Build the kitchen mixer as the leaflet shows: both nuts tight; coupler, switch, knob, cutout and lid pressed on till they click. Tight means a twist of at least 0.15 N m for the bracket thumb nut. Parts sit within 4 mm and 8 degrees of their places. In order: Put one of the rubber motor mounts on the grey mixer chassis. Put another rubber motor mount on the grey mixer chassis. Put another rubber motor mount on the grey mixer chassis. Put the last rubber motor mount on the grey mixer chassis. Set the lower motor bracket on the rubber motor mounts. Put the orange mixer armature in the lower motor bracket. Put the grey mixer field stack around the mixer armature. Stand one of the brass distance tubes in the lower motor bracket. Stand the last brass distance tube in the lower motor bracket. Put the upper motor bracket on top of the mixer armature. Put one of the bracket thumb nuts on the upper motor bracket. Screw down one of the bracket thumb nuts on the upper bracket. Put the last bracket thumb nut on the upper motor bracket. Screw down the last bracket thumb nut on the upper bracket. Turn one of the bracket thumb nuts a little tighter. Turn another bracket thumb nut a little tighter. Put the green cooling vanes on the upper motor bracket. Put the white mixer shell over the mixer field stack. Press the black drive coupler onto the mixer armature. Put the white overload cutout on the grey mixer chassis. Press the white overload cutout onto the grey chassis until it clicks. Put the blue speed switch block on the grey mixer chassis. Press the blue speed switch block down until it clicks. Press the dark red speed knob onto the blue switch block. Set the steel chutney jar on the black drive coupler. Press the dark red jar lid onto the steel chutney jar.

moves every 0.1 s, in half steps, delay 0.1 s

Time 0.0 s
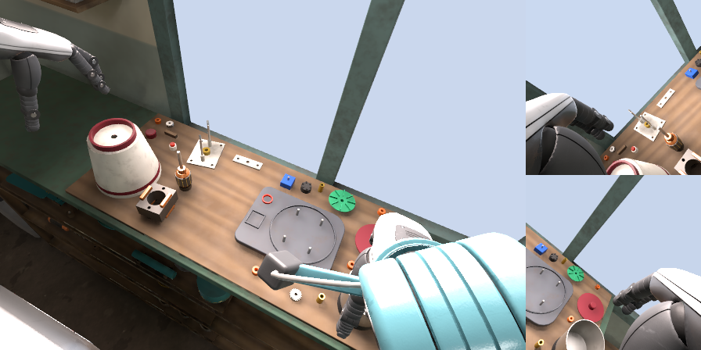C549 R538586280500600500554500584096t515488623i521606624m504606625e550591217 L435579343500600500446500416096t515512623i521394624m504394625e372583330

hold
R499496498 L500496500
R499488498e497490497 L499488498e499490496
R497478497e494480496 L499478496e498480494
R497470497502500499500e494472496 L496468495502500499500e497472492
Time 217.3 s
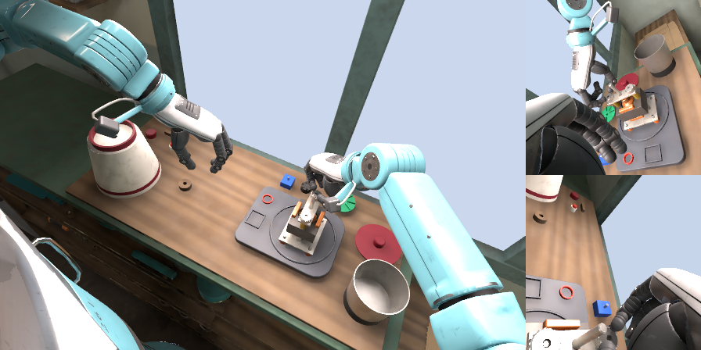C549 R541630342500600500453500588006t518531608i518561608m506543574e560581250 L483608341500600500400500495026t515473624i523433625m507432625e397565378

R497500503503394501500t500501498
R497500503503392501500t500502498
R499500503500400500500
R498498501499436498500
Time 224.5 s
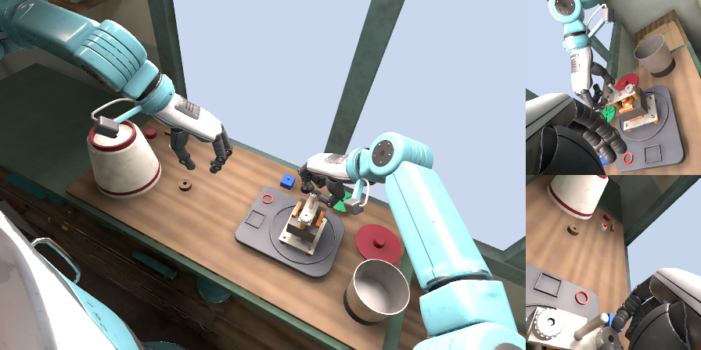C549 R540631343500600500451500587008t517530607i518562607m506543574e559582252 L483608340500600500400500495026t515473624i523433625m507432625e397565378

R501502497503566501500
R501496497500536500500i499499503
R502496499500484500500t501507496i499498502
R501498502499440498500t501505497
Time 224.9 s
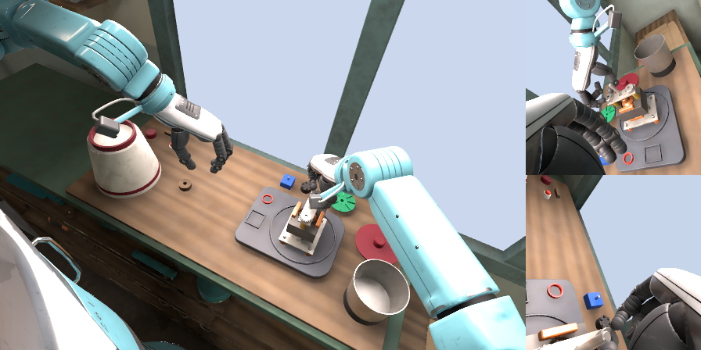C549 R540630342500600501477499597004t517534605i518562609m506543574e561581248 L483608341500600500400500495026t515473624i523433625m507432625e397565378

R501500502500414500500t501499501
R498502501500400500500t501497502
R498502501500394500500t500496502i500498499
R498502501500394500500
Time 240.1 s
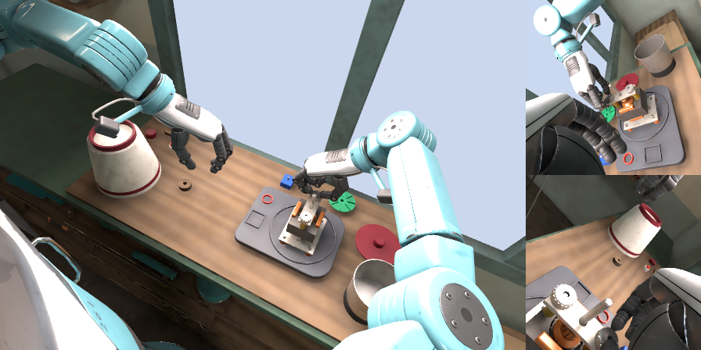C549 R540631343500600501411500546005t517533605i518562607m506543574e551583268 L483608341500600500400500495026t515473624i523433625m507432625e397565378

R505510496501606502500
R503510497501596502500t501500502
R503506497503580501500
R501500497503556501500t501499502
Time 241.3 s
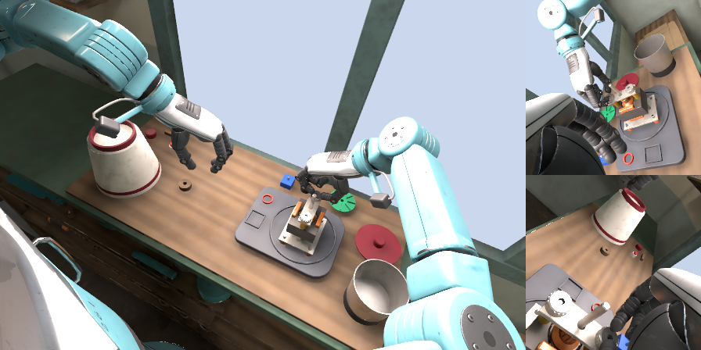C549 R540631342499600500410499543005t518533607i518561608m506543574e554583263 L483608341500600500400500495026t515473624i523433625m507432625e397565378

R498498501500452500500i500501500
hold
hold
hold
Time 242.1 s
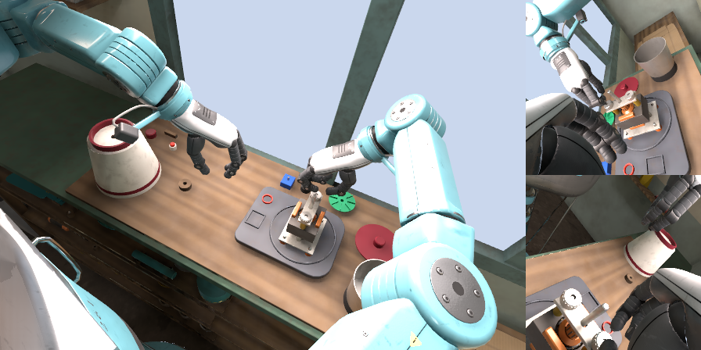C549 R544623338500600500403500526005t518533606i518561608m506543574e552578268 L495611338500600499400500498026t515473624i523433625m507433625e409567377

R570428426500562500500e565476373 L631530469501508496500
R576430418500566500500e553472367 L630530467501508496500
R578430417501568502500 L619532471501508496500
R578430417501568502500 L603534474501508496500
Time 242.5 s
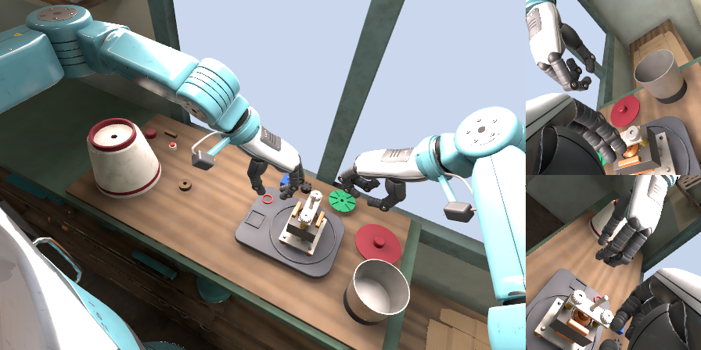C549 R557610324500600500421500562005t518533606i518561608m506543574e562574247 L519616332501600499400501503026t515473624i523433625m507432625e428570371

R573434423500564500500 L575538484501506496500
R567440429500558500500 L547540491
R556450439498550501500 L522526497
R546458453498540501500 L508510499
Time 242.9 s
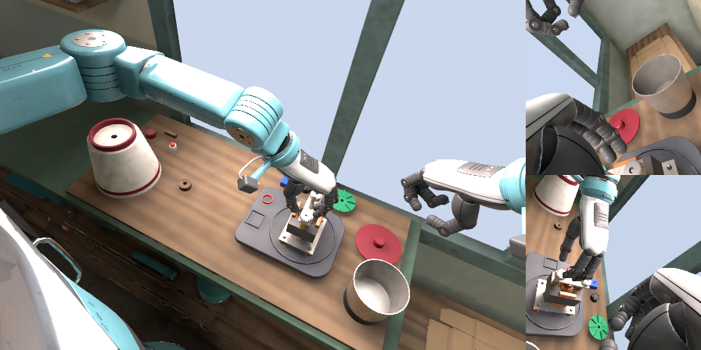C549 R572597308500600501456500590005t518533606i518561608m506543574e565569225 L533624329503600499400503507026t515473624i523433625m507432625e441575363

R525476473500522500500
R509492491500508500500
hold
hold
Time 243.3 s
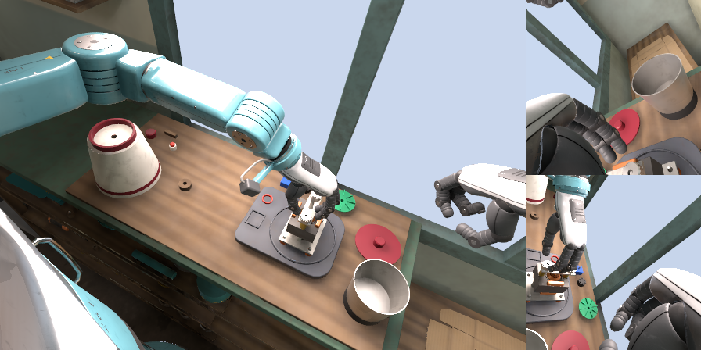C549 R577593303500600500470500595005t518533606i518561608m506543574e565567218 L533624329503600500400503507026t515473624i523433625m507432625e442576362

hold
L501510502
L501520502
L501522502500502500500
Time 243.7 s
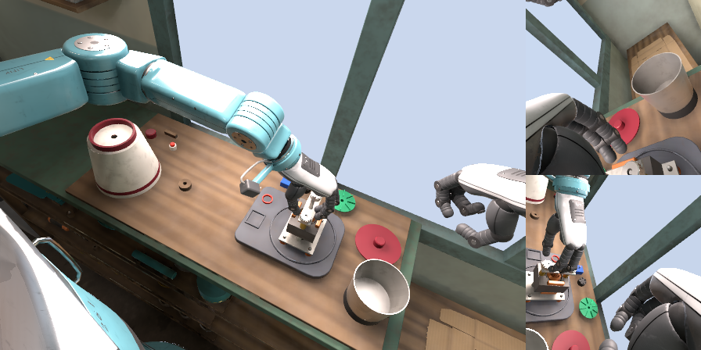C549 R577593303500600500470500595005t518533606i518561608m506543574e565567218 L533626329503600500400503507026t515473624i523433625m507432625e442576362

L500518500
hold
L500504500
hold
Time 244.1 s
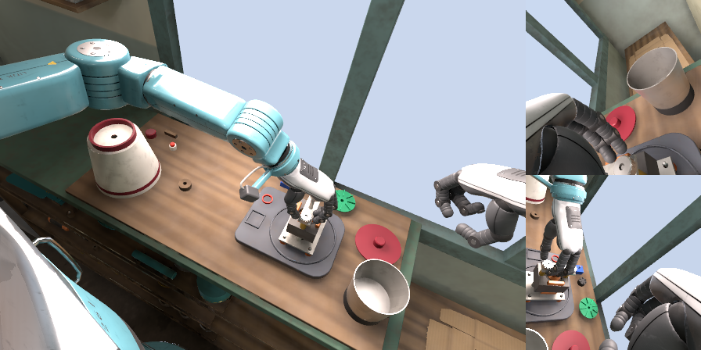C549 R577593303500600500469500595005t518533606i518561608m506543574e565567218 L533629329504600500400504508026t515473624i523433625m507432625e442578362

hold
L500500500500498500500t500495500i500505500m499505500
L500502500500496500500
L500502500500500500500t500495500i500505500m500505500e500494500
L500500500500504500500t500501500i500505500m500505500
L500500500500502500500i500501500m500504500
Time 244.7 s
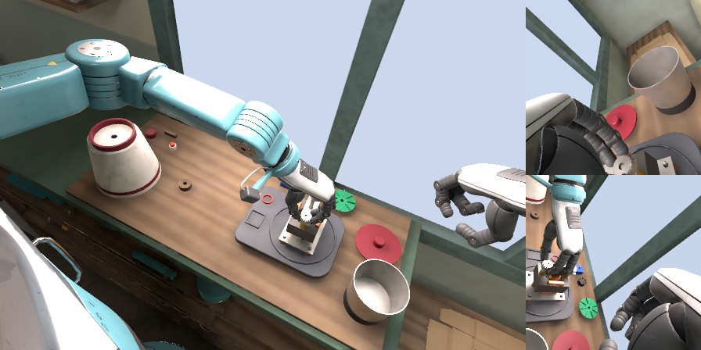C549 R577593304500600500469500595005t518533606i518561608m506543574e565566218 L533629329504600500400504507018t515470625i524437626m506437625e442578362

L500500500500502500500t500494498i500503499m500501499
L499502498500528500500t501482495i499507497m500505497
L497502499500560500500t502477492i499510496m500507496
L497500499500576500500t502480494
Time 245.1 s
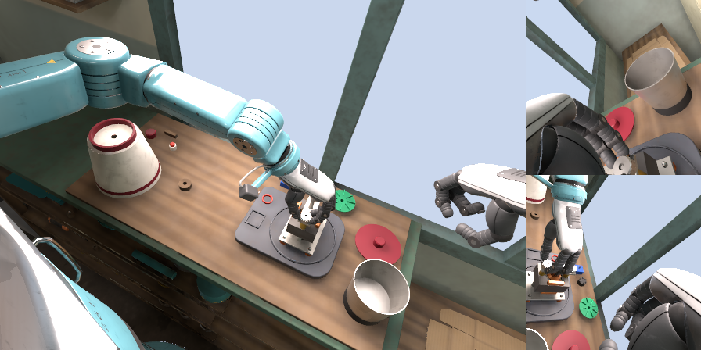C549 R577593303500600500469500595005t518533606i518561608m506543574e565567218 L533629329503600499401503515016t515470624i524438625m506439625e441578362

R500500500 L499500498500576500500t502479493i498511496m499509496
L499500496499568498500t503477492i497513496m499511496
L497500497499560498500t503474490i497514495m499512495
L497500497500540500500
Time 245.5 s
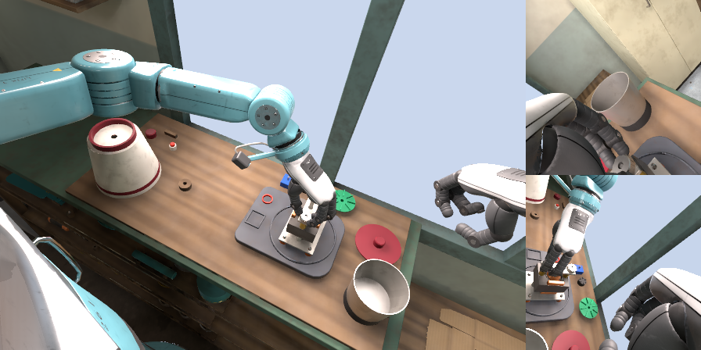C549 R577593304500600500469500595005t518533606i518561608m506543574e565567218 L533629329503600498421504562014t515468624i524438625m506439624e444581359

Li498515495
hold
hold
Lt502479493i498512496m500509496
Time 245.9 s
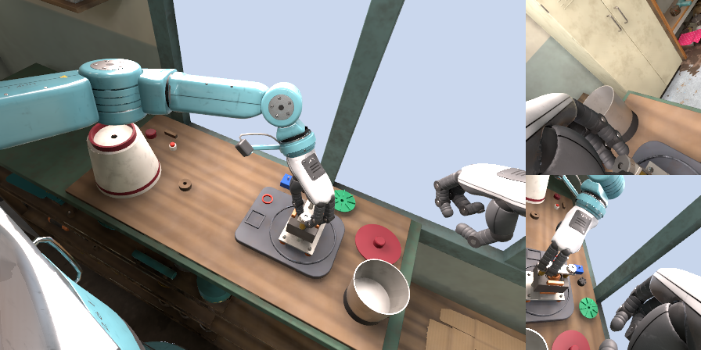C549 R577593304500600500469500595005t518533606i518561608m506543574e565567218 L533629329503600497433504574014t515468624i524438626m505439625e447582356

L497500497501494502500t501492498i499504499m500503499
L497500499501466502500t500501500i500499500m500499500
L500500500501436502500t500501500i500498500m500499500
L500500500502420499500t501501500i500497500m500499500
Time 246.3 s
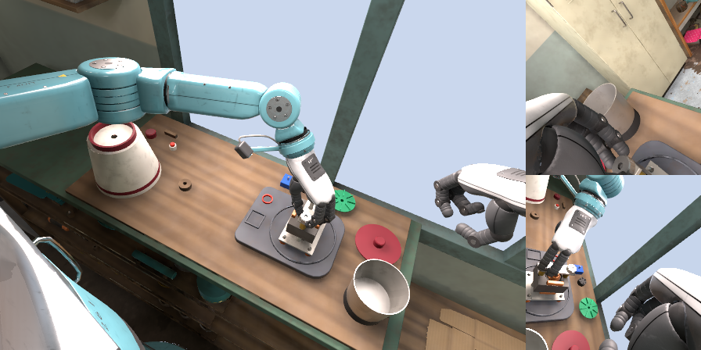C549 R577593304500600500469500595005t518533606i518561608m506543574e565567218 L533629329502600497426504568016t515469624i524438626m505438625e446582358

L500502500502416499500t501502500i500497500m500498500e477492520
L502500499499422498500t501503500i500496500m500496500e489524504
L503500501499446498500
Lm500496500
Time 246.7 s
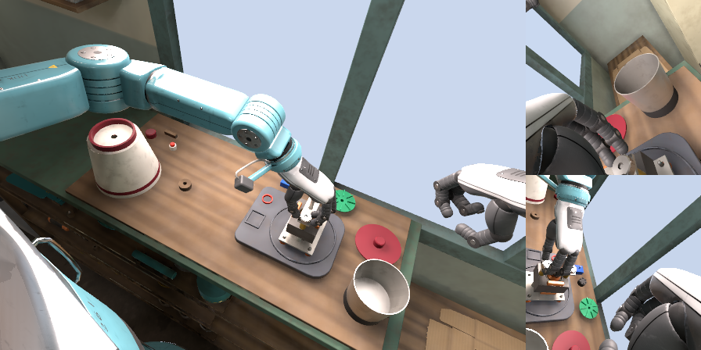C549 R577593303500600500469500595005t518533606i518561608m506543574e565567218 L533629329504600499401504512023t515472624i524433626m506435625e441583361

Lm500499500
Lt500501500
Li500501500
Lt500495500i499506500m501504501
L500500500500498500500
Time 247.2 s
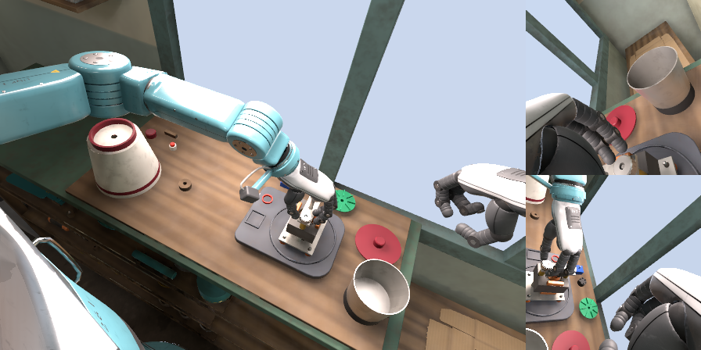C549 R577593304500600500469500595005t518533606i518561608m506543574e565567218 L533629329504600500400504507026t515473624i524432626m506433625e441583361

Lt500495500i500506500m501504500
L500500500500502500500t500500499i500506500m500506500
Li500501500m500506500
L500500500500498500500m500505500
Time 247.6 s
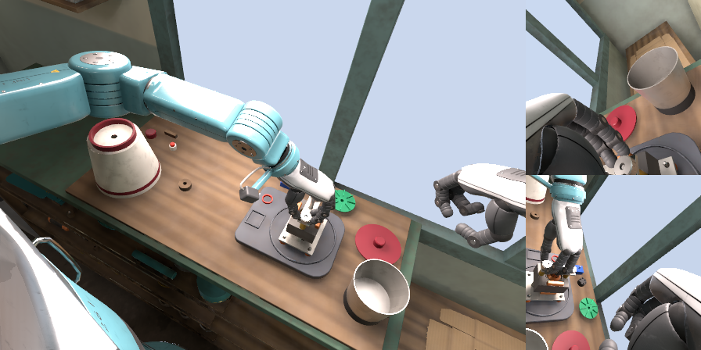C549 R577593304500600500469500595005t518533606i518561608m506543574e565567218 L534629329504600500400504508018t515472625i524438626m507439626e441583361

L500502500500512500500t500493499i499505499m500501499
L497502499500548500500t501482496i499510497m499505497
L497502499498574501500t502474492i498515495m499509495
L497502499498580501500t502473490i497516494m499512494
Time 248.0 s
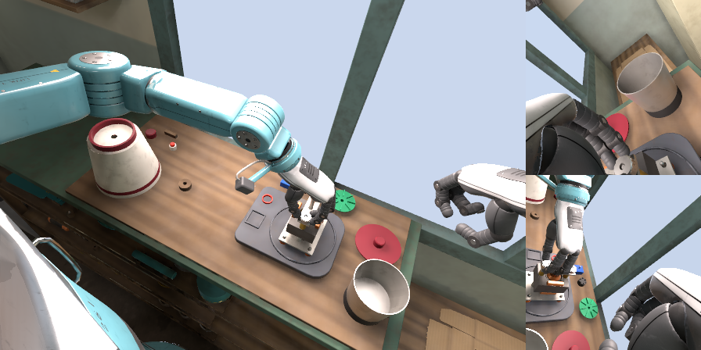C549 R577593304500600500469500595005t518533606i518561608m506543574e565567218 L533629329503600499406504535014t516469624i525439626m506440625e441583361

L497500497500574500500t502474490i496518493m500513494
L497500497500564500500
L497500497500548500500
L496500495500524500500m499512494
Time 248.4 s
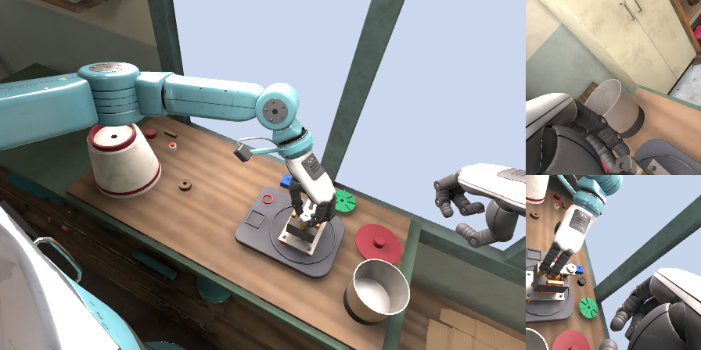C549 R577593304500600500469500595005t518533606i518561608m506543574e565567218 L533629329503600497429504570014t516468624i524438626m506441625e445584357

L494500496500508500500
hold
L497500497
hold
Lt500487496i499509497m500506497
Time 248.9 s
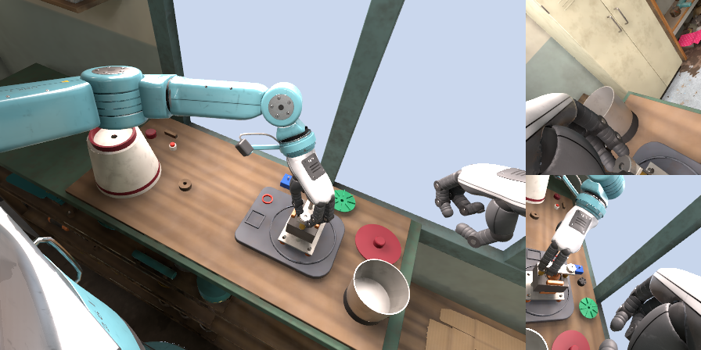C549 R577593304500600500469500595005t518533606i518561608m506543574e565567218 L533629329503600496433505574014t516468624i523438626m505441625e447585356

Lt500499500i500501500m500500501
Lt500501500i500499500m500499500
Lt500501500i500498500m500498500
L497500499503482501500t500502499i500498499m500498499
L500502500503448501500t500502500i500497500m500498500
L501500502502420499500t500505500i500495500m501494500
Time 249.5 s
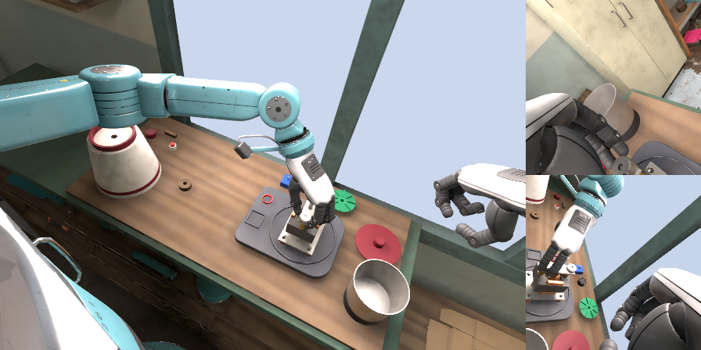C549 R577593304500600500469500595005t518533606i518561608m506543574e565567218 L533629329502600497427504568020t516471624i523436626m505438625e447585356

L501500502500412500500t500503500i500496500m501494500e471492527
L503498501499412498500t500501500i500498499m501496500
L504498501499436498500i500500499m501499500
L502498499499470498500
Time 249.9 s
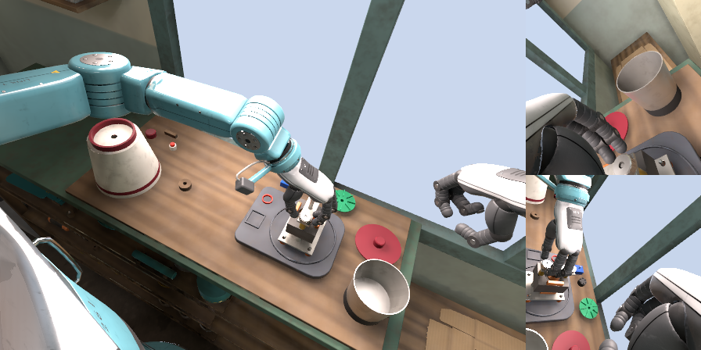C549 R577593304500600500469500595005t518533606i518561608m506543574e565567218 L533629329504600500401504514027t515474624i523432626m506432625e441583361

L500500500
hold
hold
L500500500500498500500t500498500i500501500m500502500
Lt500495500i500504500m500505500
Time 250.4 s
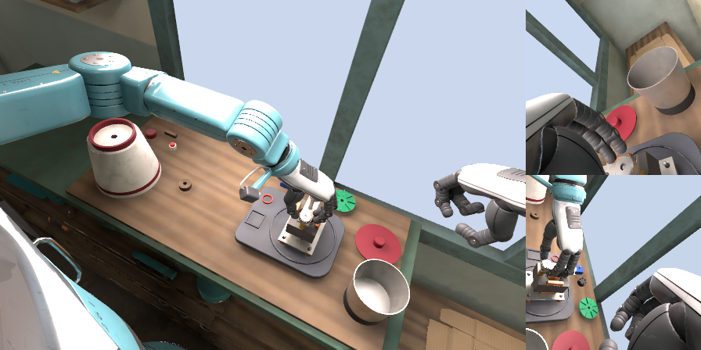C549 R577593304500600500469500595005t518533606i518561608m506543574e565567218 L533629329504600500400504507026t516474624i523432625m506433625e441583361

L500500500500502500500
L500500500500504500500t499501500i500504500m500505500
L502500499500500500500i500504500m500505500
L502500499500502500500t500501500i500504500m500505500
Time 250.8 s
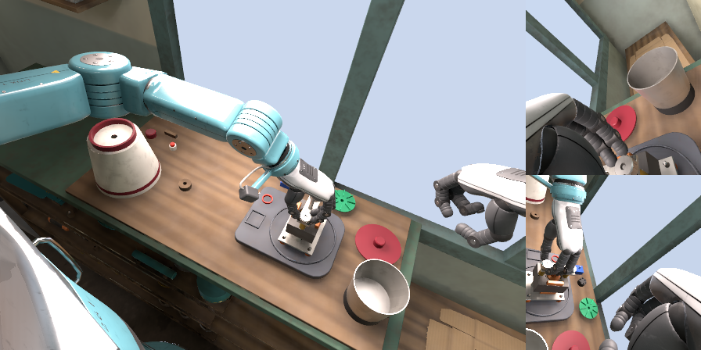C549 R577593304500600500469500595005t518533606i518561608m506543574e565567218 L533629329504600500400504508020t515472625i523436625m506438625e441583361

L499502498500532500500i500504500m500505500
L497502499500566500500i500505500m500501500
L497502499498578501500t500493499i500502499m500502499
L497502497498576501500t501483495i499508497m500507496
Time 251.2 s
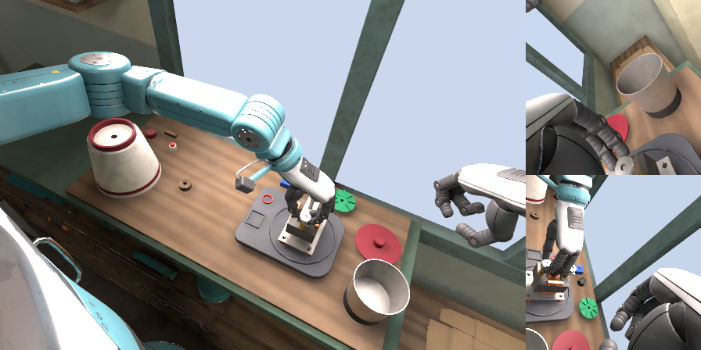C549 R577593304500600500469500595005t518533606i518561608m506543574e565567218 L534629329504600499405504530018t515473625i524438626m506442626e441583361

L495500497500568500500t502474491i498512495m499511494
L494500496500556500500t502475490i497514494m499512494
L494500494498534501500t501476491i497515494
hold
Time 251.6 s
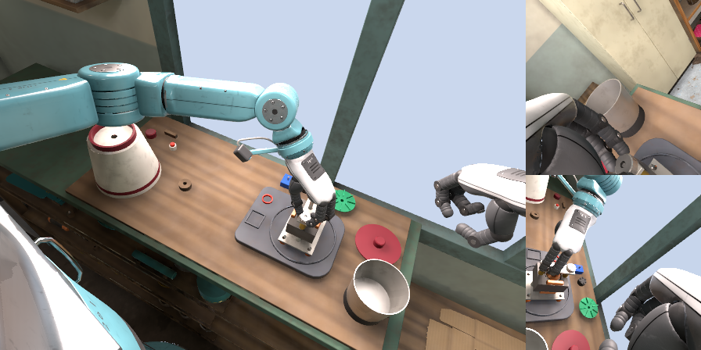C549 R577593304500600500469500595005t518533606i518561608m506543574e565567218 L534629329503600497429504570013t516469624i524438626m506443625e446585357

L494498494501504502500
L494498496501502502500t501477491i498516494
hold
hold
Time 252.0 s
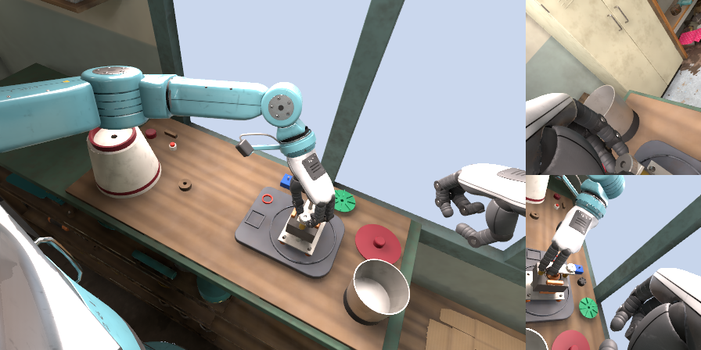C549 R577593304500600500469500595005t518533606i518561608m506543574e565567218 L534629329503600497433505574013t516468624i523437625m505443625e447585356

Lt500488497i499508498m500506498
L496500495501494502500t500501500i499500500m500501500
L496500495501464502500i500499500m500499500
L497500497501432502500t500501500i500498500m500498500
